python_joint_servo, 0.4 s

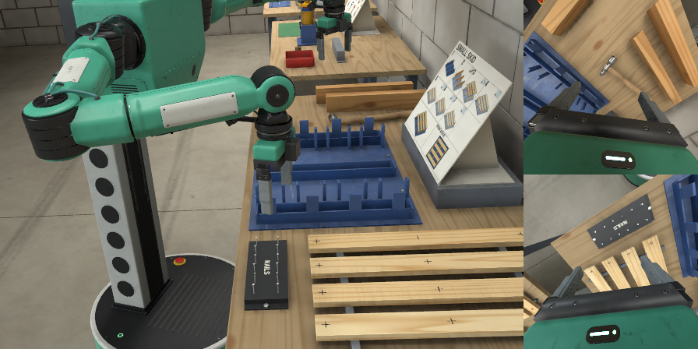R joints 79 69 -76 102 -93 94 -147, 556 -432 234, 0 0 -100, 0 100 0, 110. L joints 77 85 -72 115 88 -97 -4, 456 498 266, -1 6 -100, 55 84 5, 110. Torso joints 648. Base. Camera 874 -1326 749, -32 83 -45, 94 33 -6
right.servo_j([1.373, 1.199, -1.331, 1.783, -1.630, 1.638, -2.568])
right.gripper.move(0.110)
left.servo_j([1.346, 1.488, -1.256, 2.000, 1.539, -1.693, -0.074])
left.gripper.move(0.110)
torso.move(0.648)
base.move(0.000, 0.000, 0.000)

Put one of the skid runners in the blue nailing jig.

right.servo_j([1.375, 1.198, -1.331, 1.781, -1.629, 1.641, -2.569])
left.servo_j([1.340, 1.771, -1.380, 2.086, 1.547, -1.551, -0.508])
torso.move(0.646)
